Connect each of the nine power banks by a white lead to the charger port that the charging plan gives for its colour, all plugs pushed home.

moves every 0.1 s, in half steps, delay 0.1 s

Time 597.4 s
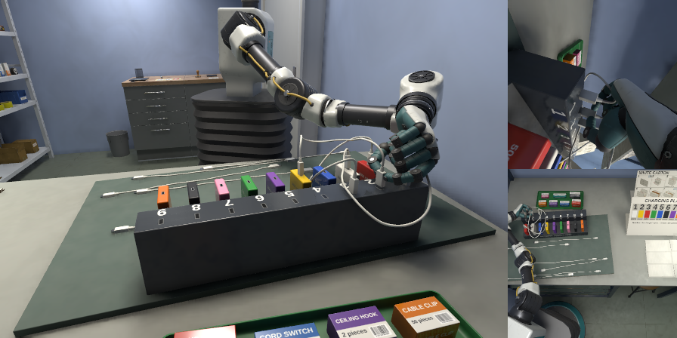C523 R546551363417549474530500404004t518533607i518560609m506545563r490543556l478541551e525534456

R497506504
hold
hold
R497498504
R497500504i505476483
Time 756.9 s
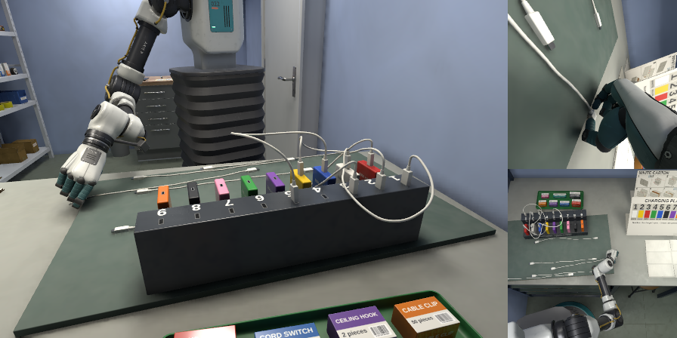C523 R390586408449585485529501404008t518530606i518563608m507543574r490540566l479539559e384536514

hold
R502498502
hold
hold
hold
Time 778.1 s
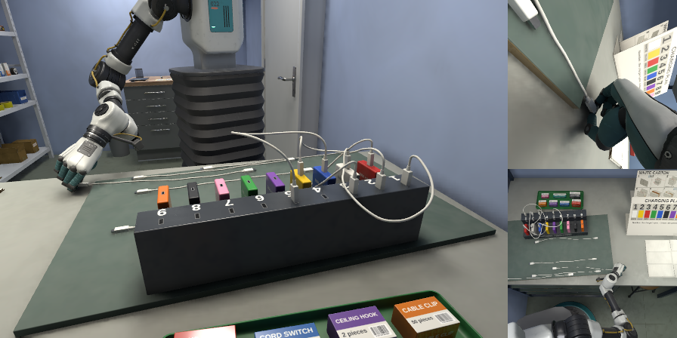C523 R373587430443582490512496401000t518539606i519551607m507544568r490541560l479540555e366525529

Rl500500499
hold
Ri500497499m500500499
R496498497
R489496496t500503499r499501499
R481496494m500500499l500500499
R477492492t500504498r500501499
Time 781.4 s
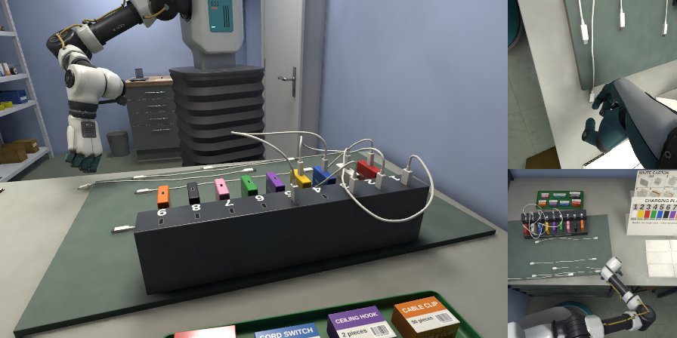C523 R380571439437575518559562448008t517530607i518564608m506544574r490541566l479539560e353499505

R526486523526472491500
R521486518520476493500
R516488513513482494500
R513492508509488496500
hold
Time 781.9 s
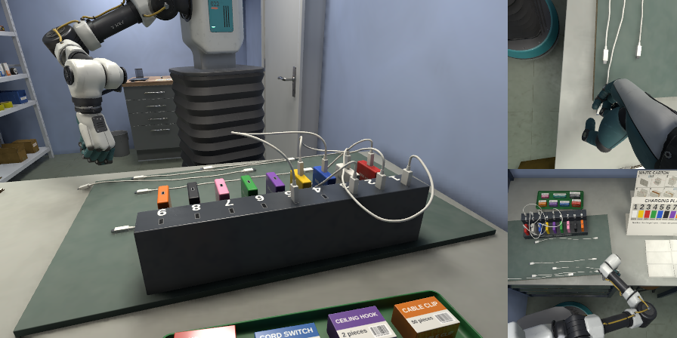C523 R384569443438576518571565471008t517530607i518564608m506544574r490541566l479539560e353497502

hold
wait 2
B499499502
B497497505
B494494509
B491492512
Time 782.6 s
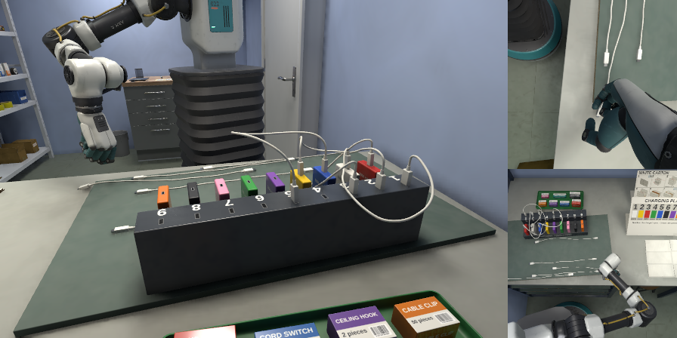C523 R385569443438576517571565473008t517530607i518564608m506544574r490541566l479539560e352497501

B489490516
B487488519
R502496502 B485486523
B483484527
B482481529
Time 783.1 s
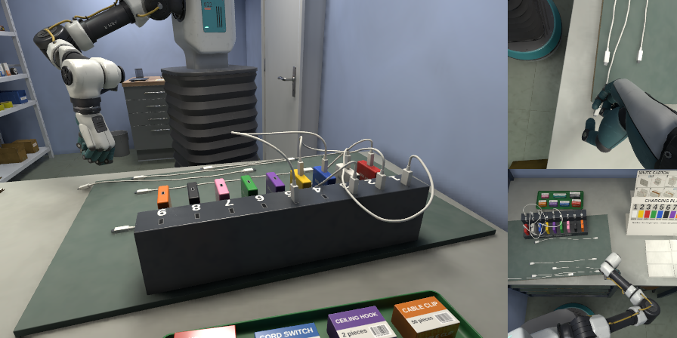C523 R384569440437576513573565478008t517530607i518564608m506544574r490541566l479539560e347497496

B480480531
B478478535
B476476538
B474474540
B473473542
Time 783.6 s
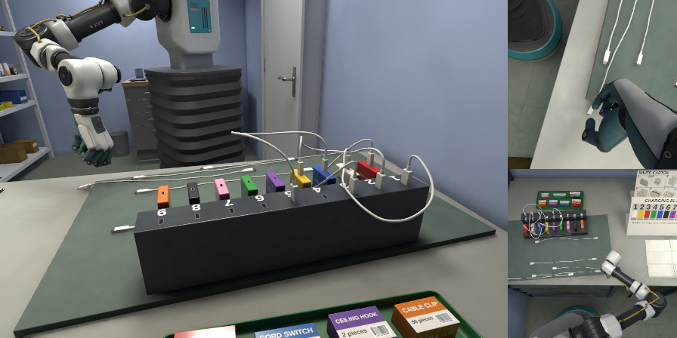C523 R384569436435576504575565487008t517530607i518564608m506544574r490541566l479539560e339497486

B472472544
B471471545
B470471546
B470470548
B469468549
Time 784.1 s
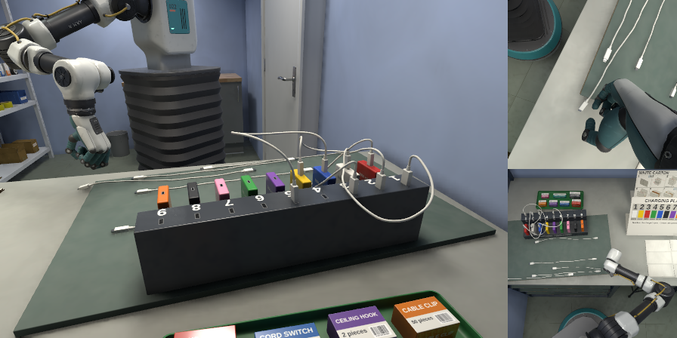C523 R383569430436576493576564501008t517530607i518564608m506544574r490541566l479539560e331497471

B469468550
B468468550
B468467551
B468468550
B469468550
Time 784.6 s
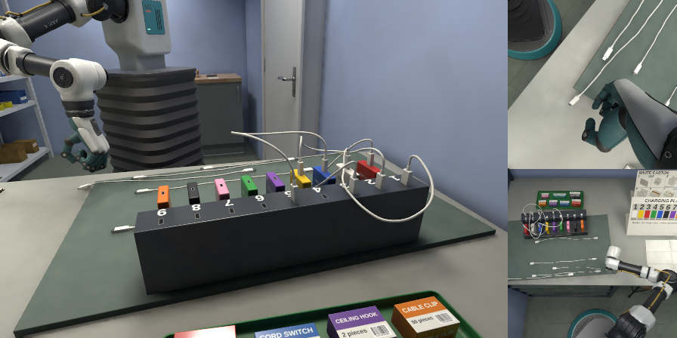C523 R385569424438576481575564515008t517530607i518564608m506544574r490541566l479539560e325497454

B469468550
B469469548
B470470547
B470470547
B472472544
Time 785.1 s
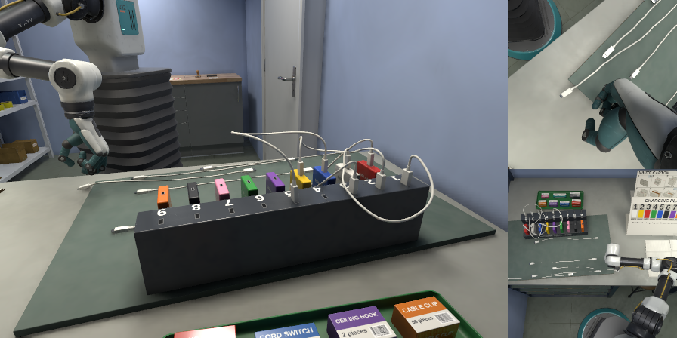C523 R387569418443576470571564529008t517530607i518564608m506544574r490541566l479539560e323497437

B473473542
B474474540
B476476539
B477477536
B479479533
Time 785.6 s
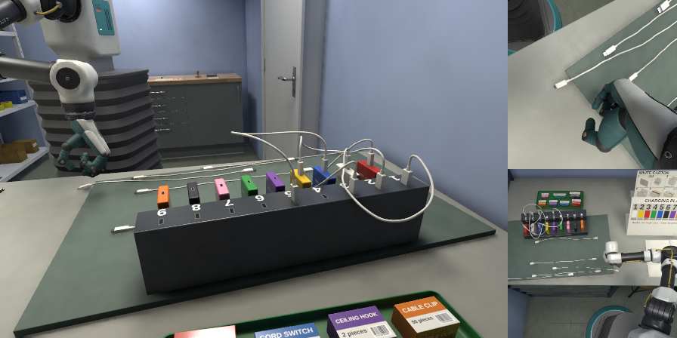C523 R390569413448576461565564540008t517530607i518564608m506544574r490541566l479539560e324497423

B480481530
B483483527
B485485524
B487487520
B489490517
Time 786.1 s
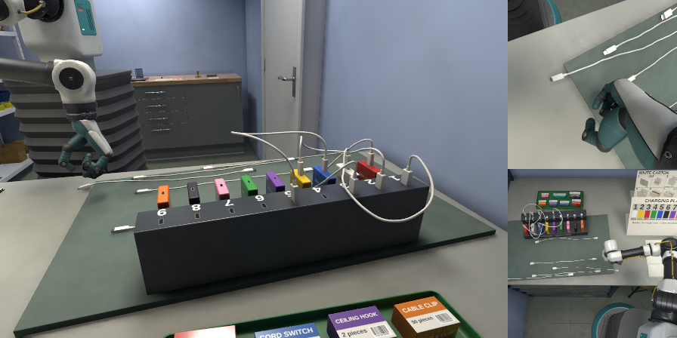C523 R393569410453576456561564546008t517530607i518564608m506544574r490541566l479539560e326497413

B491492513
B493494510
B496496506
B498499503
hold
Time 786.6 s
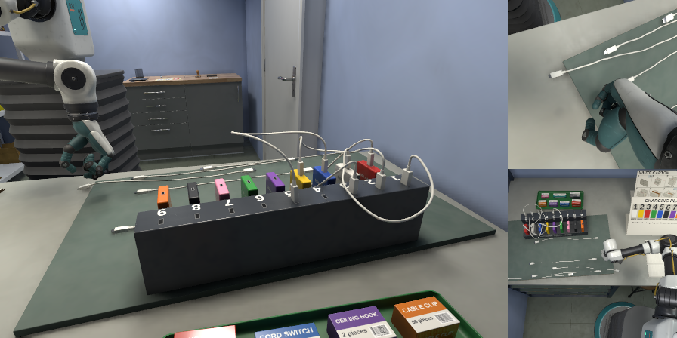C523 R393569409454576454559564549008t517530607i518564608m506544574r490541566l479539560e326497410

hold
hold
hold
R493504505507492503500
R486510512515482509500
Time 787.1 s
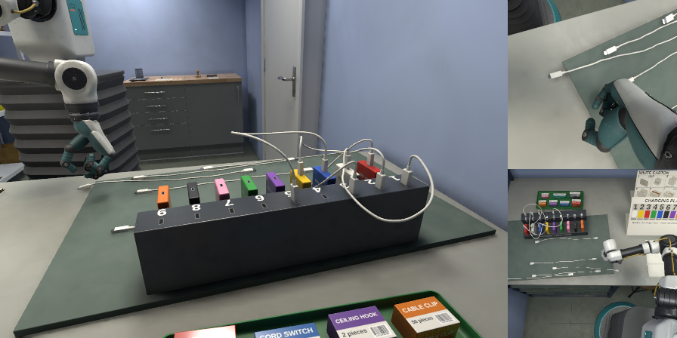C523 R394569410454576454559564549008t517530607i518564608m506544574r490541566l479539560e326496410

R478516518522470512500
R477520524528464513500
R474522528534460513500
R475522534539458509500
R477520536542458506500
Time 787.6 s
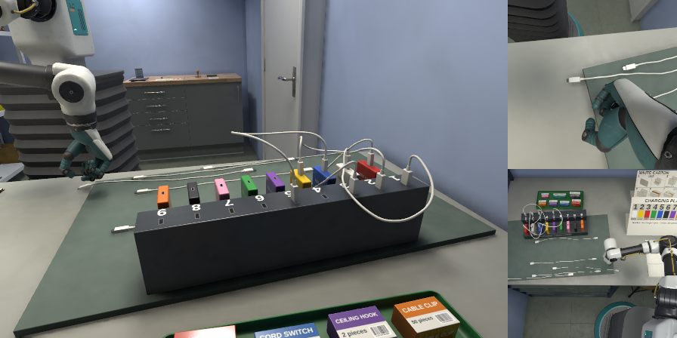C523 R388574415459582460534554577008t517530607i518564608m506544574r490541566l479539560e326499411

R480516539545458500500
R484512542545458496500
R486510542546460492500
R491508539540466491500
R494504533534474490500
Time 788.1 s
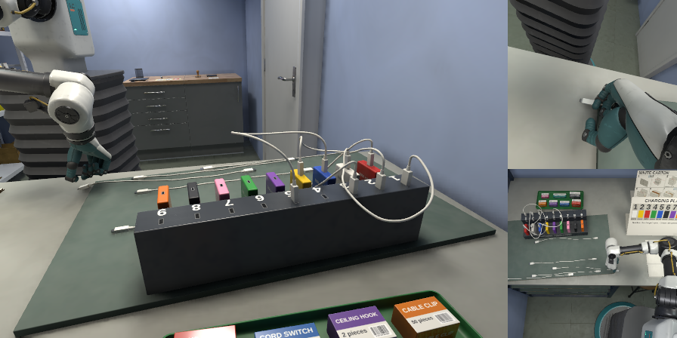C523 R384579426472594482503519598008t517530607i518564608m506544574r490541566l479539560e326502413

R497500528526480491500
R498500520520486493500
R500498512511492496500
hold
hold
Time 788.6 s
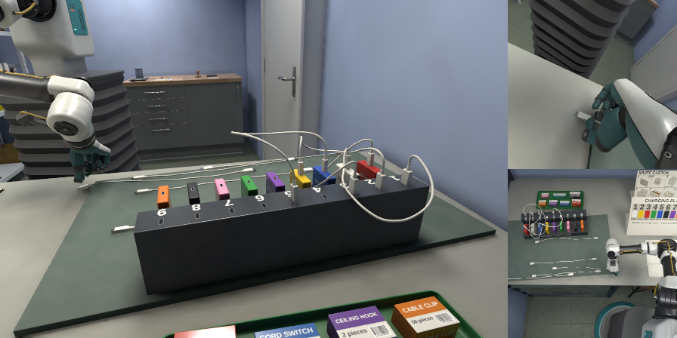C523 R384580431480598496490502599008t517530607i518564608m506544574r490541566l479539560e326503414

hold
R500508500
R500520502500502500500
R500522502
R500516502
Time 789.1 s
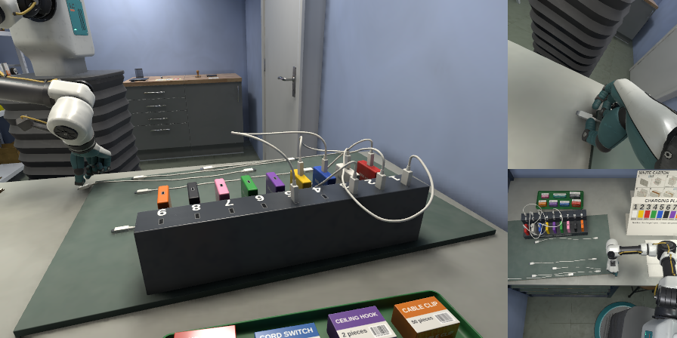C523 R384583431480598497491501600008t517530607i518564608m506544574r490541566l479539560e326507416

R502510502
R502508502
R502508502
R500508502
R500508502
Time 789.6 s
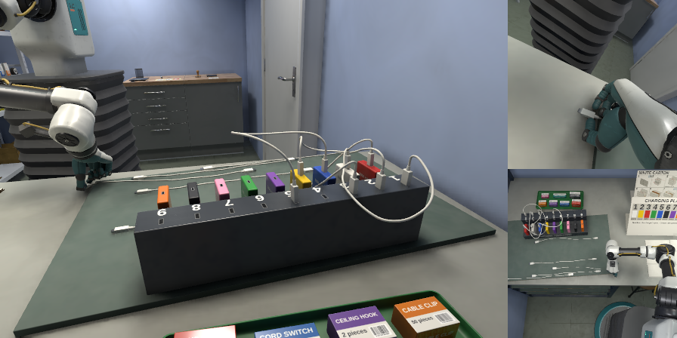C523 R384586431480598497491502600008t517530607i518564608m506544574r490541566l479539560e326511418

R500506502
R500504502
R502502502
hold
hold
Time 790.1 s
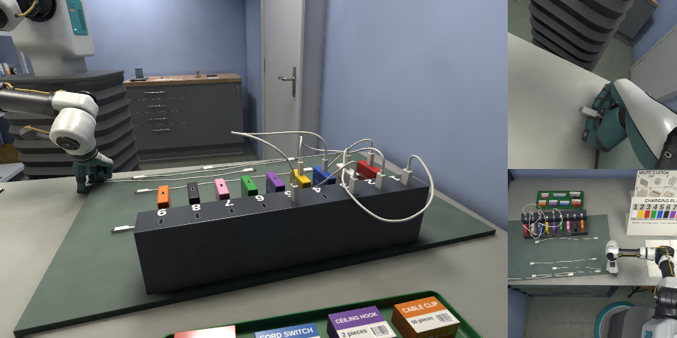C523 R384588431480598496491502600008t517530607i518564608m506544574r490541566l479539560e326513420

hold
Rt500505500i501495500
hold
Ri501495500
Rt500502500i500495500
Rt500498499i500499499
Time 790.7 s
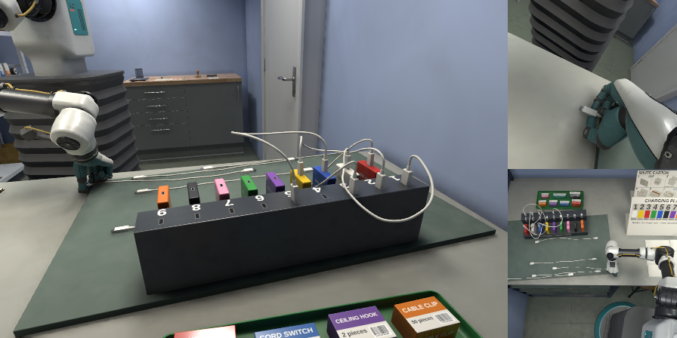C523 R384588431480598497491502600002t517534607i519559608m506544574r490541566l479539560e326513420

Rt500502498i500495498m500500498r500500499l500500499
Rt501505497i501493496m501500497r500500497l500500497
Rt501507497i501492496l501500497
Rt501507497m500500497r500500497
Rt501507497i502493497m500500497r500500497l501501497
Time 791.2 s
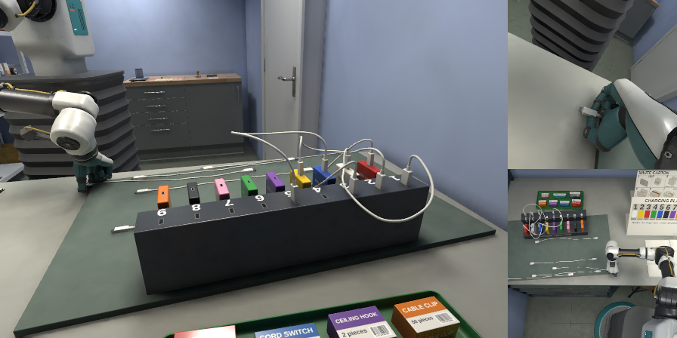C523 R384588431480598496491502600001t518535606i519557607m507544571r490540563l479539557e326513420

Rm500500497
Rm500500497r500500497
Rm500500497r500500497l500500498
hold
Ri500492496m500500497r500501497l500500498
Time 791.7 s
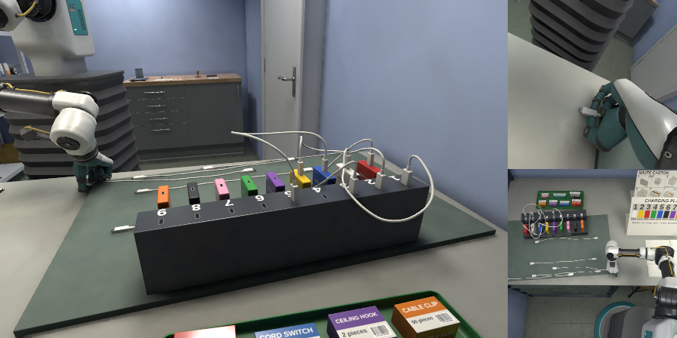C523 R384588431480598497491502600000t518535606i520557608m506544566r491540559l479540553e326513420

hold
R500492502
R500488502m500501498r499501499l500501499
R500484502
R500482502
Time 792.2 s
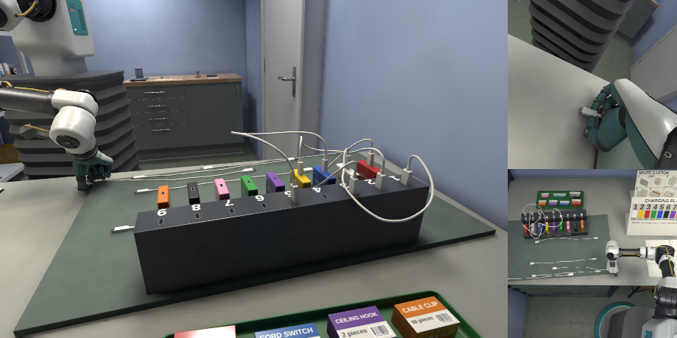C523 R384586431480598496491502600001t518535606i519556608m506545563r490542556l478541552e326511418

R500486502
hold
hold
hold
Rt502513494i503487492m500500501
Rt503520488i504481486r500501501
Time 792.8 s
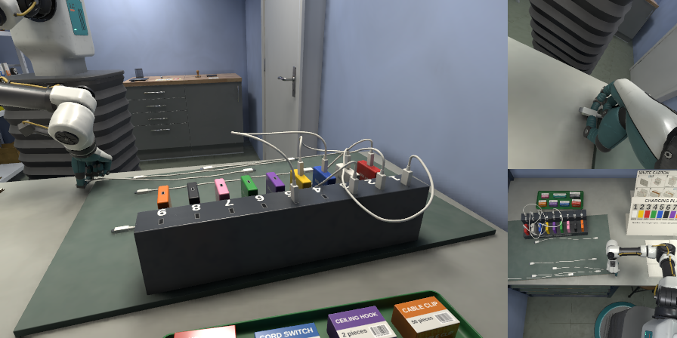C523 R383585431480598496491502600001t518535606i519556608m506545563r490542556l478541552e326509417

Rt503522486i505479484r500501500
Rt503523485i505479484
Rt503523486m500500499
Rl500501499
Rt504522487
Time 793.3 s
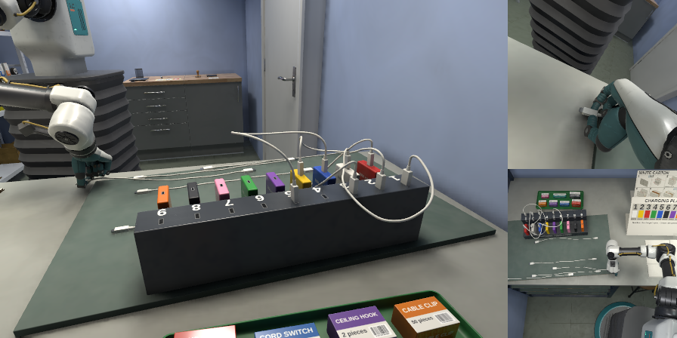C523 R384585431480598497491502600000t517536605i519556607m506545563r490543557l478541551e326510417

R500486500500502502500
R501468496499504504500
R501456484502512509500
R500458467505526517500
R502460456506540523500
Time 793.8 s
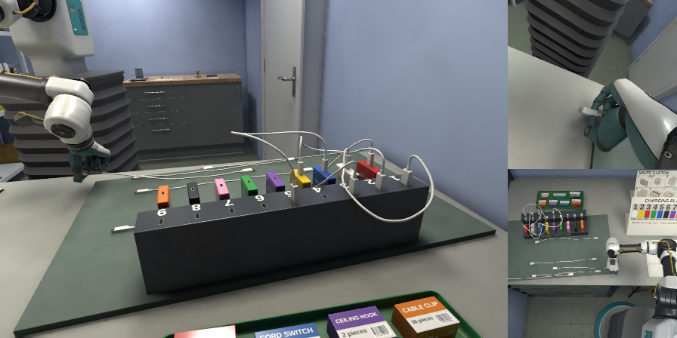C523 R383578428473596500500500600000t517536605i519556607m506545563r490543556l478542551e328501412

R506454448507546526500
R510452449508546524500
R511452453507542520500
R511458465505534515500
R509466475506524511500
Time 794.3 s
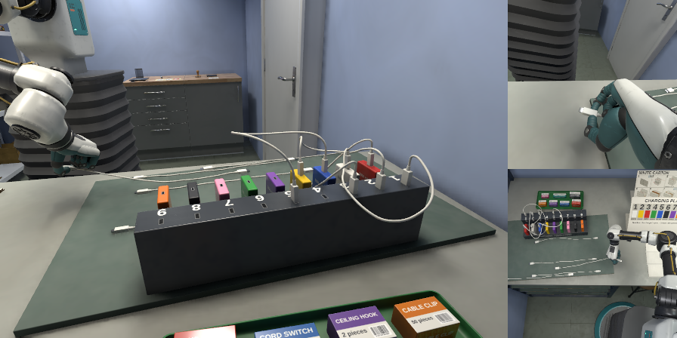C523 R385567416459589518536497593000t517536605i519556607m506545563r490543556l478542551e332491408

R505476485505516507500
hold
hold
hold
hold
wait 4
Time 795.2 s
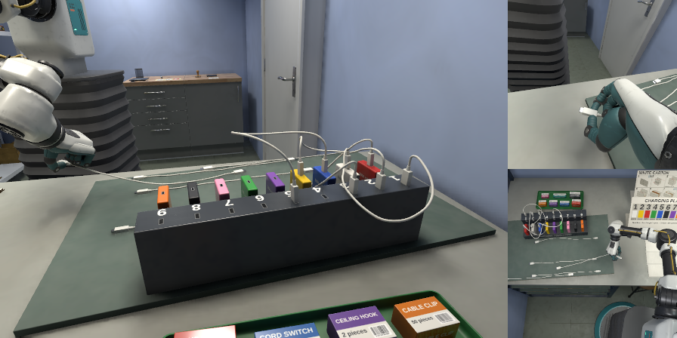C523 R385565414458588523543496590000t517536605i519556607m506545563r490543556l478542551e332490407

B502501499
B507502496
B515505492
B524507488
B532510484
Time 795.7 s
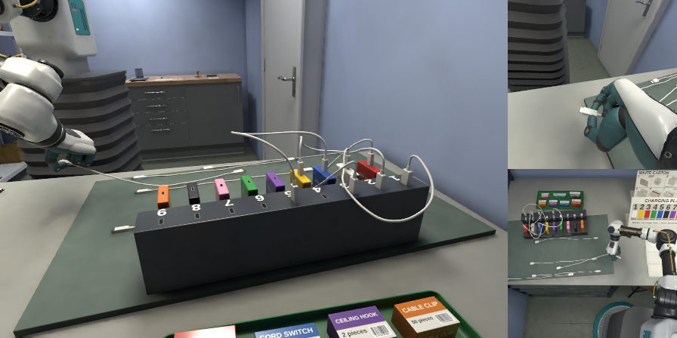C523 R388564415459588524545496589000t517536605i519556607m506545563r490543556l478542551e336490409

B537512481
B542513478
B546514476
R498498502 B548514475
B550515474
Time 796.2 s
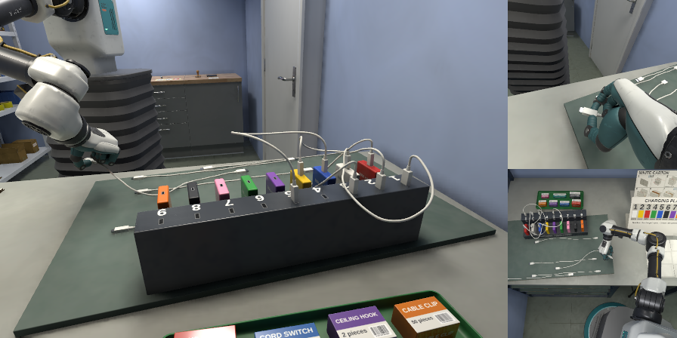C523 R402565417461588528552496585000t517536605i519556607m506545563r490543556l478542551e349490415

B549515474
B548514475
B544513477
B540512479
B534511482
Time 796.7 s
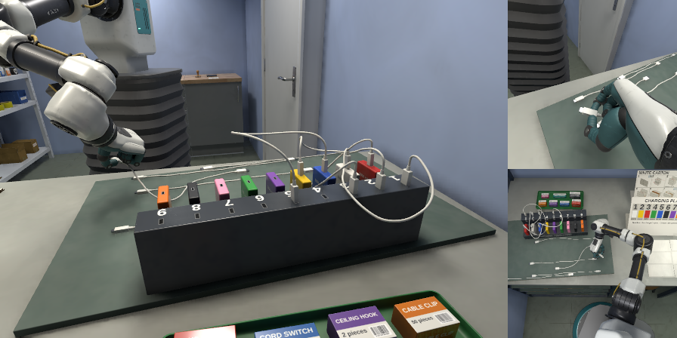C523 R418565417463588531560497580000t517536605i519556607m506545563r490543556l478542551e364490420

B528509485
B520506489
B512504494
hold
hold
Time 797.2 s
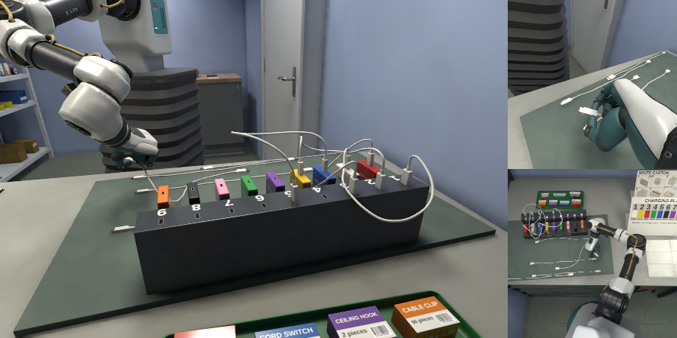C523 R423565417464588532562496578000t517536605i519556607m506545563r490543556l478542551e370489422

R497494504 B500500500
R507492495495508507500
R521486484489518514500
R532480471484528519500
R537476464481536523500
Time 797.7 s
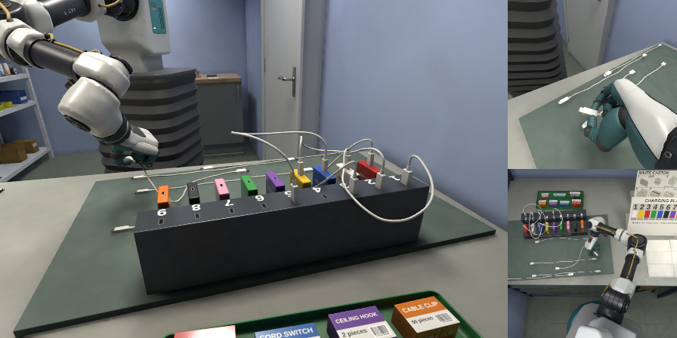C523 R426563413461587531570506571000t517536605i519556607m506545563r490543556l478542551e371489422

R540472459481544525500
R543468455479550525500
R543466455479552525500
R541466457478550522500
R530478461475548524500
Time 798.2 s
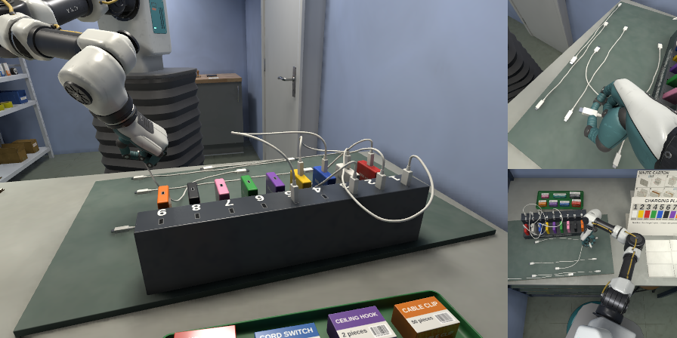C523 R436556402456583534588533534000t517536605i519556607m506545563r490543556l478542551e374489421

R519488465471546527500
R507500471466540528500i505478483r500500499
R501506474462536529500
R500506476456534526500
R504500476456536520500
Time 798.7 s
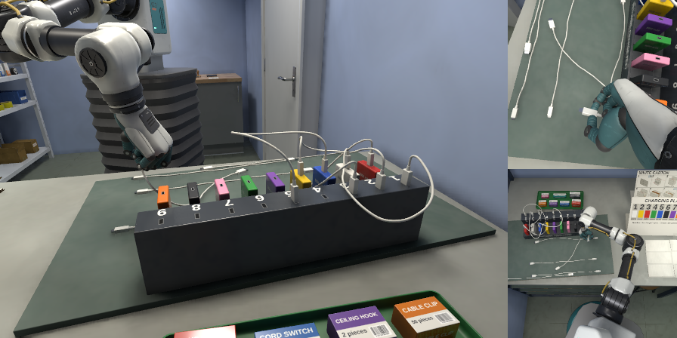C523 R438556393447581526582557489000t517536605i519556607m506545563r490543556l478542551e375493422

R511492476455536512500
R515486476454536508500
R519478477451536501500
R522472478452536495500t504523485i505478484
R524466480454536487500
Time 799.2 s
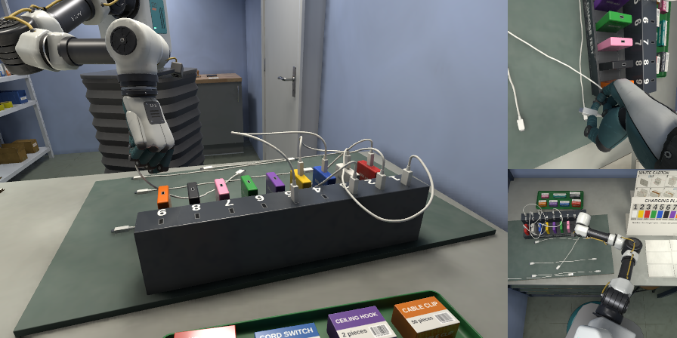C523 R442553386449586509568547443000t517536605i519556607m506545563r490543556l478542551e375498424

R528460483454534483500
R530454483453534477500
R530452481456532475500
R521454463455532477500
R513462443456536484500
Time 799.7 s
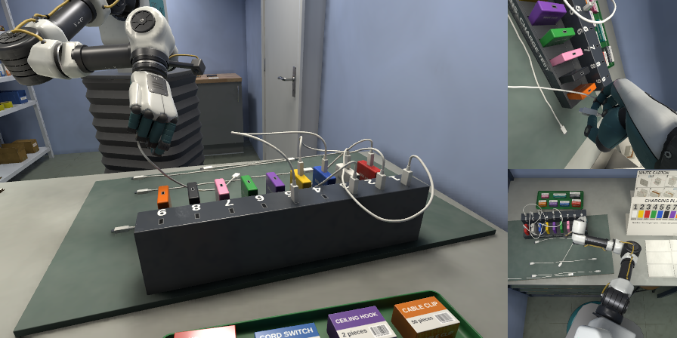C523 R449542378466593487551507415000t517536605i519556608m506545563r490543556l478542551e376505428

R505482432460538499500
R502506435465540514500
R508528459478530522500
R511536484488518520500
R509534496493508513500
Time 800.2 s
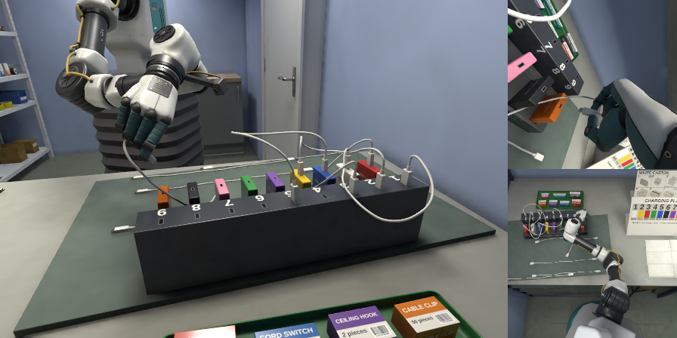C523 R451544365454585476527487404000t517537605i519556608m506545563r490543556l478542551e399523441

R503526496
hold
R498502500
hold
hold
